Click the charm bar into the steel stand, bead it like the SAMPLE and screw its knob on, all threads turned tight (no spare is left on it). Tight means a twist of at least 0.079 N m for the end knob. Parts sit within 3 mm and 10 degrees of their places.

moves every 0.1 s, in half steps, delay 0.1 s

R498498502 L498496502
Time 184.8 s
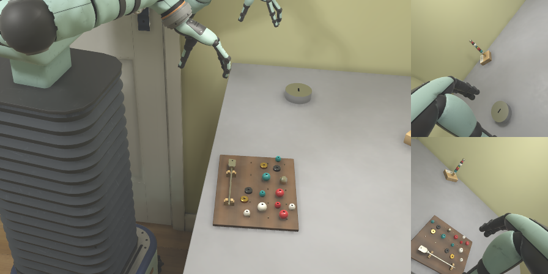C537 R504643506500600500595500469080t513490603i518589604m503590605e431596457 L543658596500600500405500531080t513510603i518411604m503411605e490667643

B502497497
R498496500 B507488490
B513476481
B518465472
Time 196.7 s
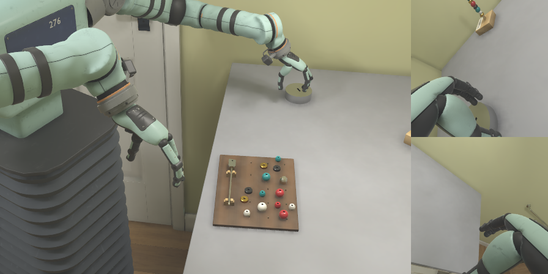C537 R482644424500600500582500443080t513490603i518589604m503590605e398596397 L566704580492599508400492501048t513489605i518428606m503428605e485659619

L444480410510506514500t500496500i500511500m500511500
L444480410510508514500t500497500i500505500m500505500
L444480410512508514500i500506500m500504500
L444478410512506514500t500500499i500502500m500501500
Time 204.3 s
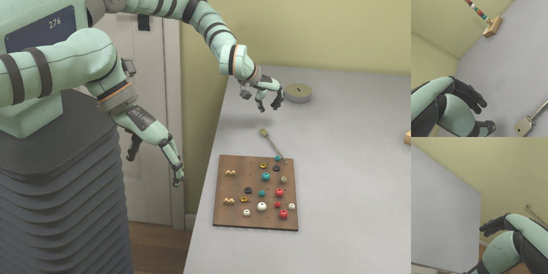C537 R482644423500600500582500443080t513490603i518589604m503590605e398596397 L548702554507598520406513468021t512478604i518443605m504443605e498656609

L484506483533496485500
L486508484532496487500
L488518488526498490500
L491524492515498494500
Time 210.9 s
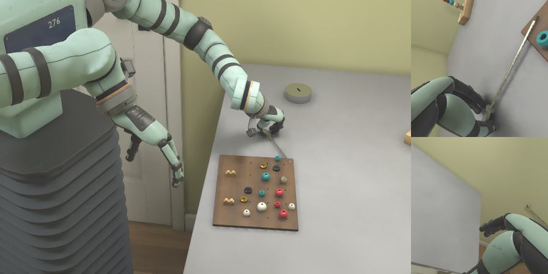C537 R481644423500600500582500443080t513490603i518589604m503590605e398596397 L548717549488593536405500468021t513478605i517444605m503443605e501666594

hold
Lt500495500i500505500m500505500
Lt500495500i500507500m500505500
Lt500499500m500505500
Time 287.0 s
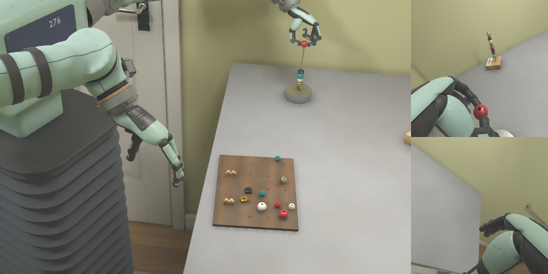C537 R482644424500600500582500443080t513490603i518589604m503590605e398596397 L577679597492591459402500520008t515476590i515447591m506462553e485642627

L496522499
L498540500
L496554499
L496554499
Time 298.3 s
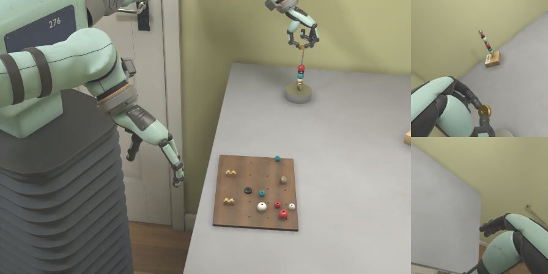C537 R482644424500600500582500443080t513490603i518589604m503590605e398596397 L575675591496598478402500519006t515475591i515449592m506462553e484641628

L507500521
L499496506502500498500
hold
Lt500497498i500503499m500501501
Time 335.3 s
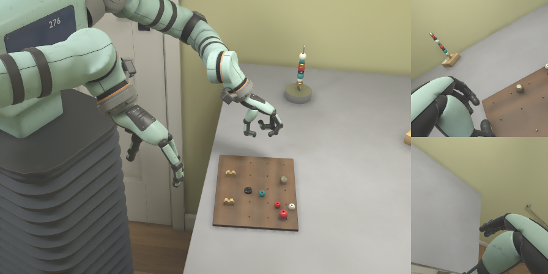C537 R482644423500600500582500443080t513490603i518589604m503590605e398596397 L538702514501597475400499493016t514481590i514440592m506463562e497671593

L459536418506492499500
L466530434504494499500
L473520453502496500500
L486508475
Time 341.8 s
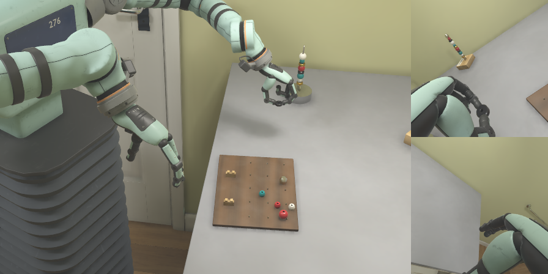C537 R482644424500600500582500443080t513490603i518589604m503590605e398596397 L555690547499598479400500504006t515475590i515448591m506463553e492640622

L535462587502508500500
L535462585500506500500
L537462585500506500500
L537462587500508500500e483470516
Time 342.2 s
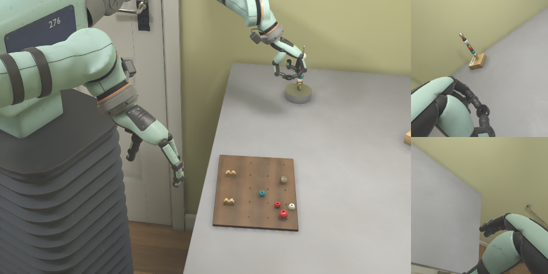C537 R482644424500600500582500443080t513490603i518589604m503590605e398596397 L563683564498598479400500510006t515475590i515448591m506463553e488629628

L535466585500508498500e486492512
L533472582502508498500e491508507
L532480580502508500500
L530490576502506500500
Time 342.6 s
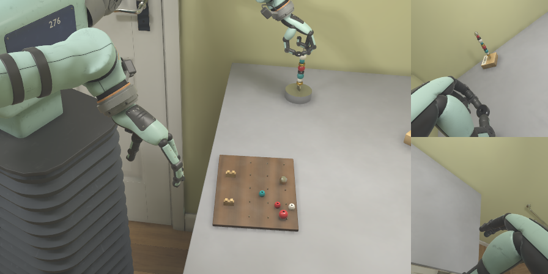C537 R482643424500600500582500443080t513490603i518589604m503590605e398596397 L572676585497598479401500517006t515475590i515448591m506463553e484627630

L523498558502504498500
L514500539502504498500
L505498519
L499498504500500500500
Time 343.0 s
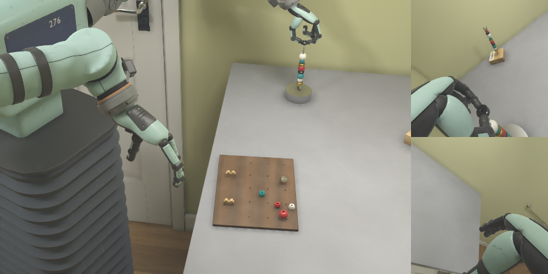C537 R482644424500600500582500443080t513490603i518589604m503590605e398596397 L577676597496598480402500520006t515475590i515448591m506463553e485630629

L496496499t500497499
Lt500499500i500502499m500500501
L496498499m500500502
L496504501m500500503
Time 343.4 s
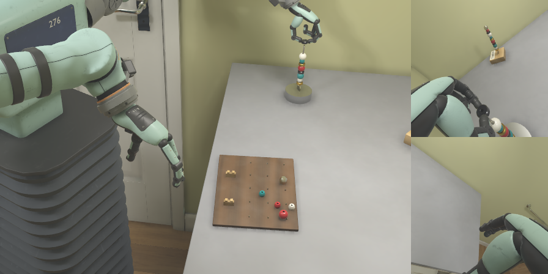C537 R482644423500600500582500443080t513490603i518589604m503590605e398596397 L577676597496598479402500520007t515475590i515448591m506463553e485630629

L496508501
L498510502
L498508500
L496504499
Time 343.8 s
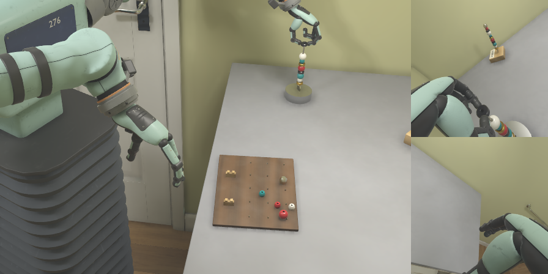C537 R482644424500600500582500443080t513490603i518589604m503590605e398596397 L577679598496598479402500520007t515475591i515448592m506463556e485632629

hold
hold
hold
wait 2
L494494497
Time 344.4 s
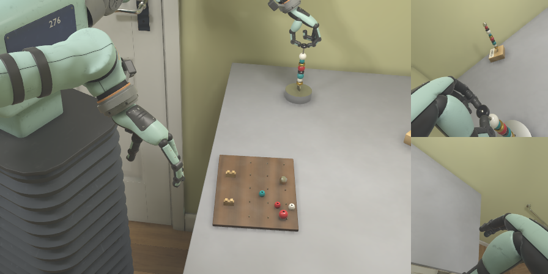C537 R482644424500600500582500443080t513490603i518589604m503590605e398596397 L577679598496598479402500520007t515475591i515448592m506463556e485632629

hold
hold
L494506499
L494518497t500498499i501504499
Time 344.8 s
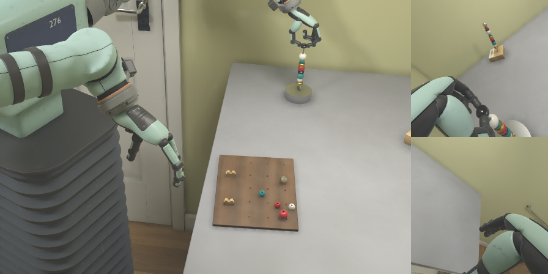C537 R482644424500600500582500443080t513490603i518589604m503590605e398596397 L577680598496598479402500520007t515475590i515448592m506463556e485633629

L496520497t500497499
L496516499t500497498m500500499
Li501505498m500500498
Lt501496499
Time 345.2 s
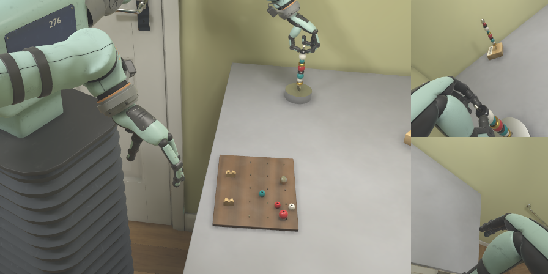C537 R482644424500600500582500443080t513490603i518589604m503590605e398596397 L577684597496598479402500520007t514475590i515448592m506463556e485635629

Lt501497499m500500498
hold
Li500504498
Lt500499500i500501500
Lt500501500i500499500m500500501
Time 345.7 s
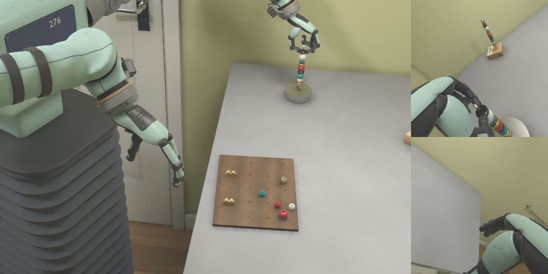C537 R482644424500600500582500443080t513490603i518589604m503590605e398596397 L577684597496598479402500520007t514475590i515448592m506463553e485635629

L496494499t500502500
L496488499t500503500i500499500
L497474506t500503500i500498500
L499456508t500503500i500496499
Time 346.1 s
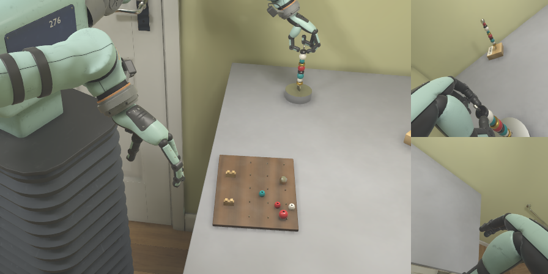C537 R482644423500600500582500443080t513490603i518589604m503590605e398596397 L577683598496598479402500520010t514477590i515446592m506462554e485634629

L493440491i500496499m500501502
L486434463m500501505
L477452431500498500500t500500501i499499500m500500505
L470478408498494500500m500500505
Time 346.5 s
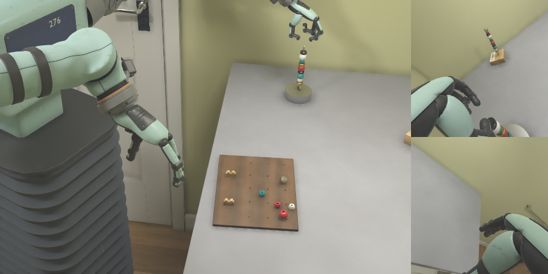C537 R482643424500600500582500443080t513490603i518589604m503590605e398596397 L576672595496598480402500520014t514479590i515442591m506463556e485627630

L469506402496490499500
L469524402494488499500m500500502
L469532404492486499500
L468536408492484501500m500500501
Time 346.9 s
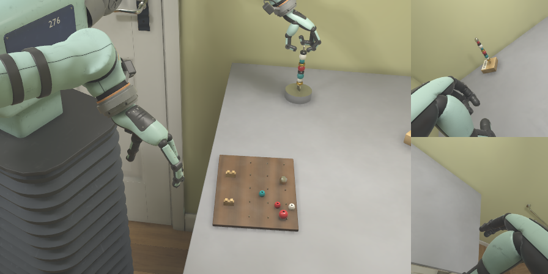C537 R482644423500600500582500443080t513490603i518589604m503590605e398596397 L570673573498597478401501513014t514479591i514442592m506463561e487619628

L469536406492484501500
L471534404492484499500
L469536404492484497500
L469536404494486497500
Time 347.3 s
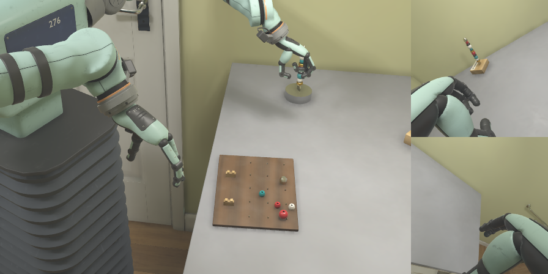C537 R482644424500600500582500443080t513490603i518589604m503590605e398596397 L564682553501596472400501500014t514479591i514442592m506463562e494630623

L469536404494486499500
L469536404492484499500
L469534406492484499500
L469534406494484499500
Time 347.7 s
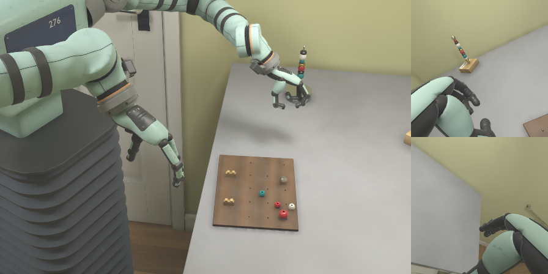C537 R482644423500600500582500443080t513490603i518589604m503590605e398596397 L558691531506595468401502488014t514479591i514442592m506463562e500650610

L469536406494484499500
L469536406494484499500
L471536406494484499500
L471536406494484499500
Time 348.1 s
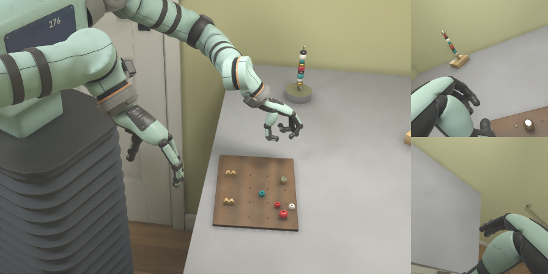C537 R482644423500600500582500443080t513490603i518589604m503590605e398596397 L552699510510593465403501476014t514479591i514442592m506463562e502666591

L468536408494484499500
L470536412492486497500e486532409
L477528427494488497500
L482520448496492499500
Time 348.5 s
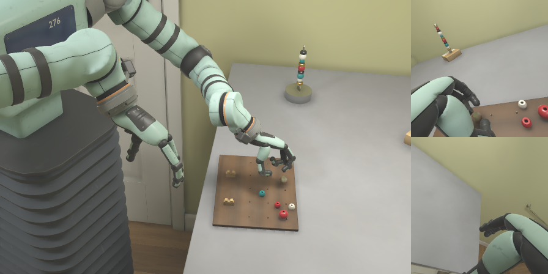C537 R482644423500600500582500443080t513490603i518589604m503590605e398596397 L545709486516591462407501463014t514479591i514442592m506463562e498677565

L490510474498496500500
hold
hold
hold
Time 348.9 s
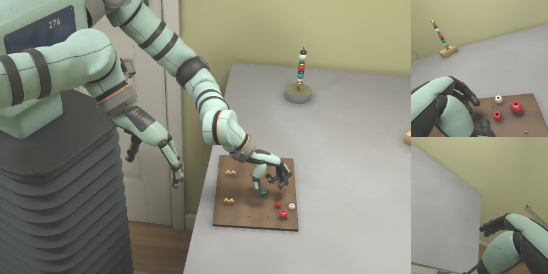C537 R481644423500600500582500443080t513490603i518589604m503590605e398596397 L543711481517591462408500460014t514479591i514442592m506463562e497678561

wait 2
L500498502
hold
L499498504
hold
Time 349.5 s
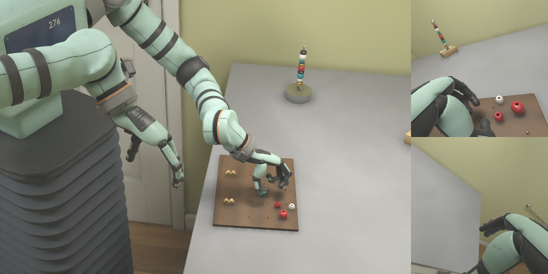C537 R482644423500600500582500443080t513490603i518589604m503590605e398596397 L544711481517591462408500461014t514479591i514442592m506463562e497678562

hold
hold
L501500496498490500500
L502504490498478500500
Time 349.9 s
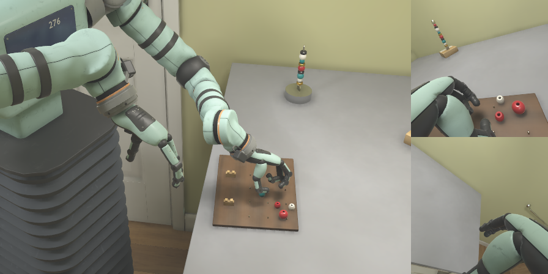C537 R482644423500600500582500443080t513490603i518589604m503590605e398596397 L544712481518591462409500458014t514479591i514442592m506463562e497678561

L502508486500470500500
L503510484500466500500
L503514484498468498500e469510438
L502520486500472498500
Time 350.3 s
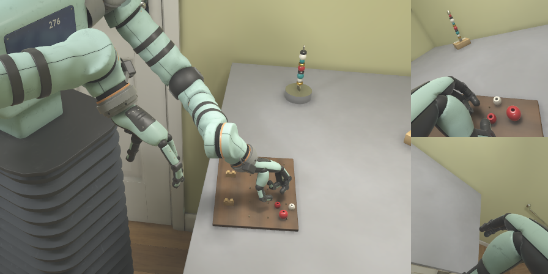C537 R482644423500600500582500443080t513490603i518589604m503590605e398596397 L545715478526590467422500438014t514479591i514442592m506463562e491681548

L501524492500482500500
L502522498500492500500
L502510502
hold
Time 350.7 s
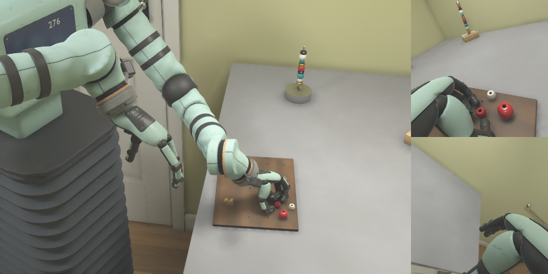C537 R481644423500600500582500443080t513490603i518589604m503590605e398596397 L546719476529591469428500431014t514479591i514442592m506463562e489681544

hold
L498498502t500501500
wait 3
L498498500
hold
L498498502
hold
hold
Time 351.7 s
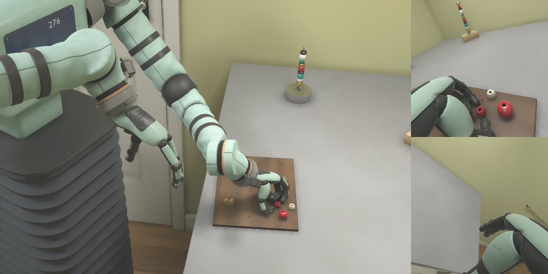C537 R481644423500600500582500443080t513490603i518589604m503590605e398596397 L546720476529591469428500431014t514479590i514442591m506463562e489681543

L499500504t500496500i500505500
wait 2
Lt500497500i501505500
Li501505500
Lt500498500i501505500
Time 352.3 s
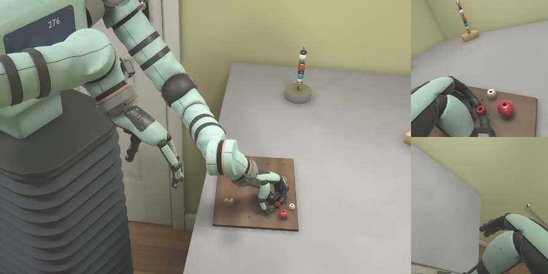C537 R481644423500600500582500443080t513490603i518589604m503590605e398596397 L545720477529591469428500431008t515476590i515447591m506463562e489681544

Lt499497500i500505500
Lt500500499i500501499
Lt500498499i501502498m500500498
Lt500497498i501503498m500500497
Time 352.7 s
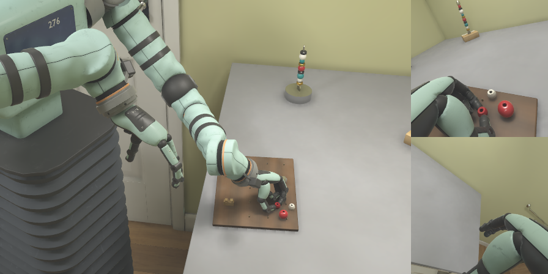C537 R481644423500600500582500443080t513490603i518589604m503590605e398596397 L546720477529591469428500431005t515475590i515451591m506463562e489681544

Lt500496499
L499494504t500497499m500500497
L499478504t500499500i500502500m500500497
L501460508498502500500
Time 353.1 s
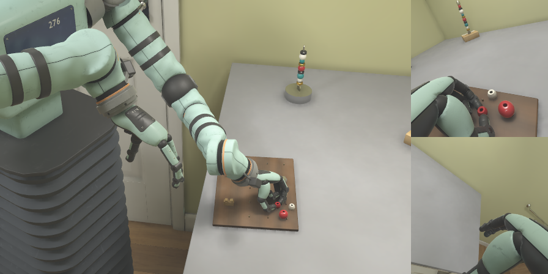C537 R482644423500600500582500443080t513490603i518589604m503590605e398596397 L546718477529591469428500431004t515474590i516451591m506463558e489681544

L507450534500508500500e497512530
L516446563500514500500e503516559
L523450585500520498500i500503498e514508587
L525456597500524498500t500498499e520498604
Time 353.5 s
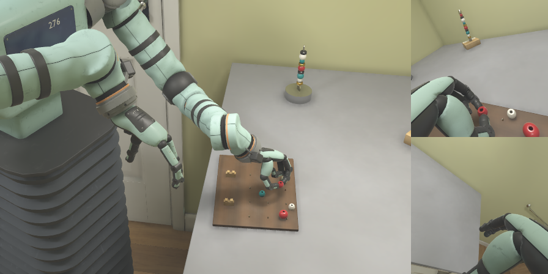C537 R481644423500600500582500443080t513490603i518589604m503590605e398596397 L548708486527590467422500437004t515474590i515451592m506463557e489683551

L526458601500524500500m500500499e521488611
L526458601500524502500t500497499i501504498m500499498e521476611
L526458600500524500500m500500498e516466612
L524458599500524500500m500500498e510456611
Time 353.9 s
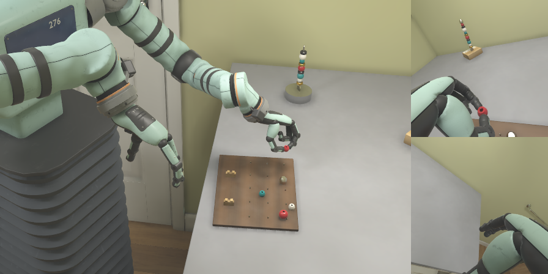C537 R482644423500600500582500443080t513490603i518589604m503590605e398596397 L555698511520590462411500455004t515474590i516451591m506463555e494679582

L524458599502524500500t500495498i501505498m500499498e503448608
L524456599502524500500e497442603
L525456597500524502500
L525458597500524502500
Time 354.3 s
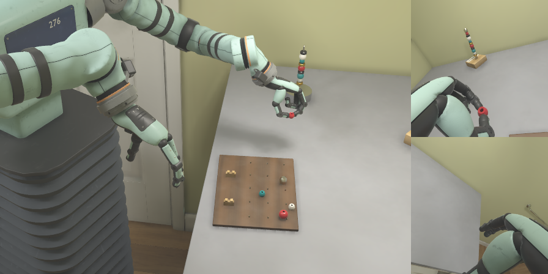C537 R482644423500600500582500443080t513490603i518589604m503590605e398596397 L560689533512591459404500472004t515474590i516452591m506462553e493667606

L525456597500524500500
L525456597500524500500
L525456597500524500500
L523456597500524500500
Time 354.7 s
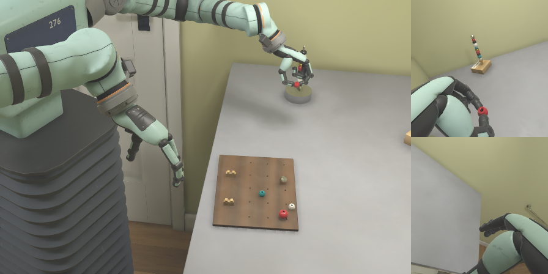C537 R482644424500600500582500443080t513490603i518589604m503590605e398596397 L565681552504590458401499489004t515474590i516452591m506462553e489655619

L523460595500522500500e479464531
L523464595500522498500e487480518
L523474593502522498500e492486511
L524486591502520500500e502496500
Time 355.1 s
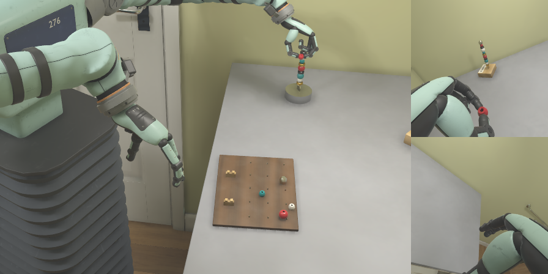C537 R482644424500600500582500443080t513490603i518589604m503590605e398596397 L571674573497590457400500506004t515474590i516452591m506462553e484647627

L522498587502516500500
L519510580500512500500
L514512565500510500500
L507508546502506498500
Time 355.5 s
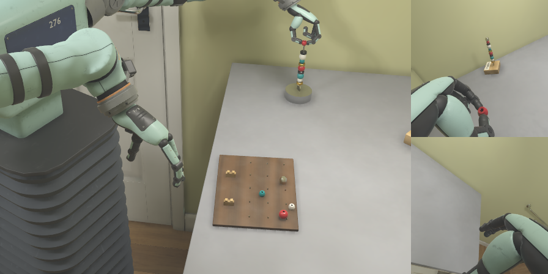C537 R482644424500600500582500443080t513490603i518589604m503590605e398596397 L577675594492590457402500519004t515474590i516452591m506462553e486647625

L500504522
L497498504502500500500
Lt501496499i500504499
L498496500t501498499i500502499m500501501
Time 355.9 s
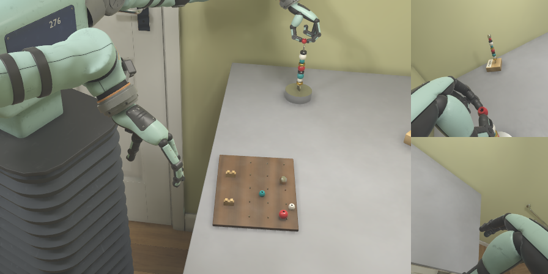C537 R482644424500600500582500443080t513490603i518589604m503590605e398596397 L577676596491590458402500520004t515474590i516452592m506462553e486647625

Lm500501502
Lm500501503
hold
hold
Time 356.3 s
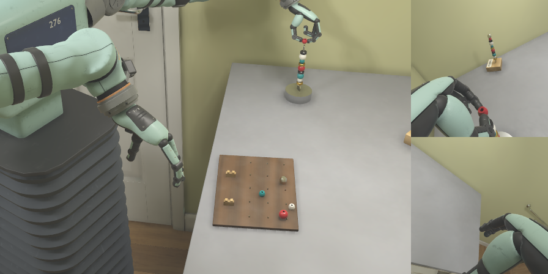C537 R482644424500600500582500443080t513490603i518589604m503590605e398596397 L577676597491590458402500520004t515474590i515451592m506463556e486647625

L496494497
hold
hold
L496496499
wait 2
L498504502
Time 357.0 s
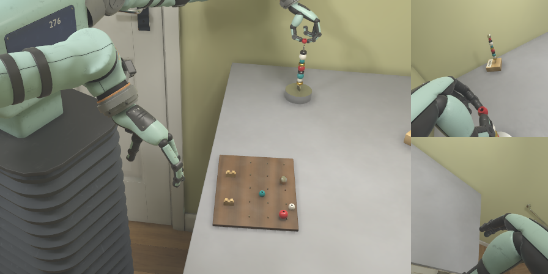C537 R482644424500600500582500443080t513490603i518589604m503590605e398596397 L577676596491590458402500520004t515474590i515451592m506463556e486647625

L499512504
L497514504
L498512502
hold
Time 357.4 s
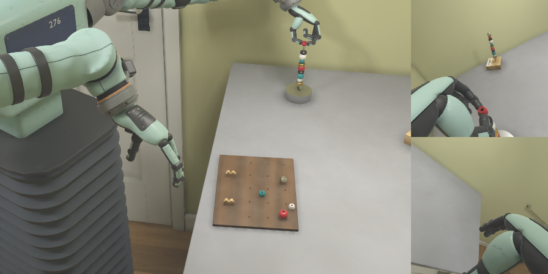C537 R482644424500600500582500443080t513490603i518589604m503590605e398596397 L577678597491590458402500520004t515474590i515451592m506463556e486649624

L496498499
hold
hold
L496502499
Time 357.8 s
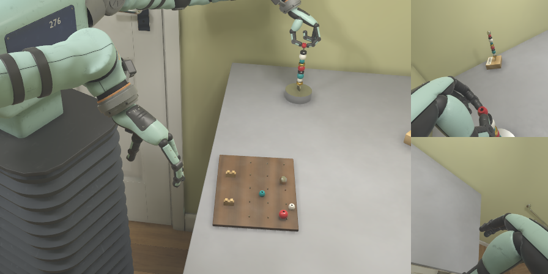C537 R482644424500600500582500443080t513490603i518589604m503590605e398596397 L577679597491590458402500520004t515474590i515451592m506463556e486649624

L496508499
L496508499
L496508499
hold
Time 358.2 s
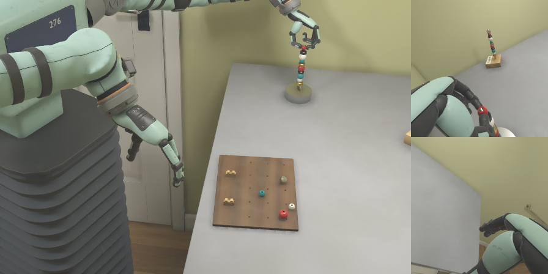C537 R482644424500600500582500443080t513490603i518589604m503590605e398596397 L577682597491590458402500520004t515474590i515451592m506463556e486650624

hold
hold
Lt500499500i500502499
L498494500t501500500i500501500
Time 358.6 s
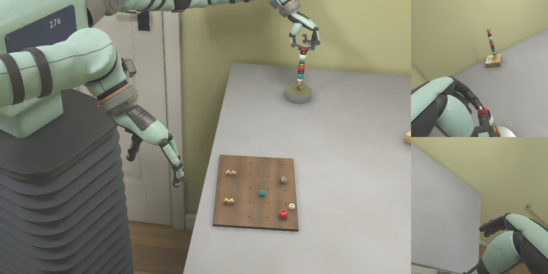C537 R482644424500600500582500443080t513490603i518589604m503590605e398596397 L577682597491590458402500520004t515474590i515451592m506463556e486651624

L498492500t500501500i500499500
L496490499t500502500i500498500
L496478501t500503500i500497499
L497464504t500503500i500497500
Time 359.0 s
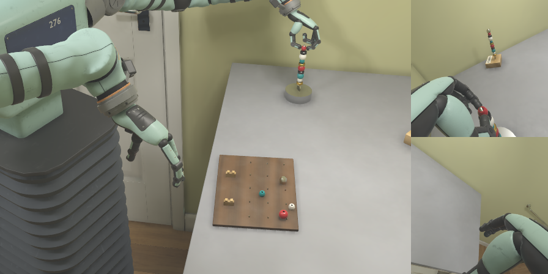C537 R482644424500600500582500443080t513490603i518589604m503590605e398596397 L577680597491590458402500520007t516476590i515449592m506463556e486649624

L498448500504506499500t499504500i499494500m500500502
L495440491509512497500t499502500m500500504
L490456472513518494500m500500505
L485476455515522492500t499499500
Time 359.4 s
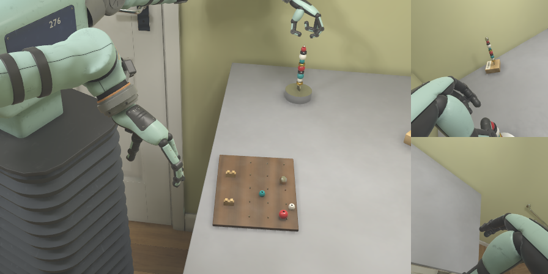C537 R482644424500600500582500443080t513490603i518589604m503590605e398596397 L577671596490592463403500526013t515479590i514444592m506463559e487644625

L484484447517524493500
L486488449517524493500m500500501
L487490457515522494500
L489490468511516496500
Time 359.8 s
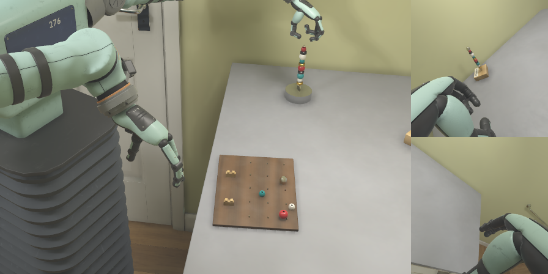C537 R482644423500600500582500443080t513490603i518589604m503590605e398596397 L574669585490597479410501544012t514478590i514443592m506463562e489642624

L493492481504508499500
hold
L496496499500502500500
hold
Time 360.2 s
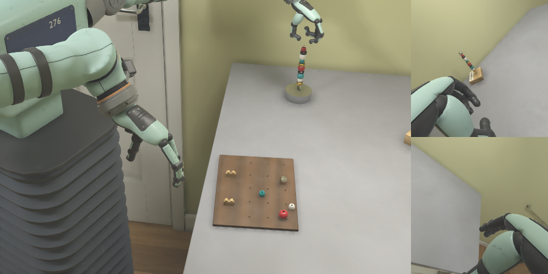C537 R482644424500600500582500443080t513490603i518589604m503590605e398596397 L574668582490598482412500548012t514478590i514443592m506463562e490641624

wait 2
Lt500502504i500496505m499500504
Lt500510511i500487512m499499518
Lt501520514i503476513m499481536
Lt500525510i505474507m500454538
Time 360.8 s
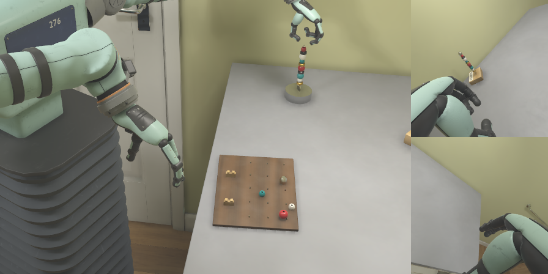C537 R482644424500600500582500443080t513490603i518589604m503590605e398596397 L574668582490598482412500548022t514484598i514434601m505464574e490641624

Lt499523502i505485501m501454524
Lt498514499i504493499m501465507
Li502497499m501483500
hold
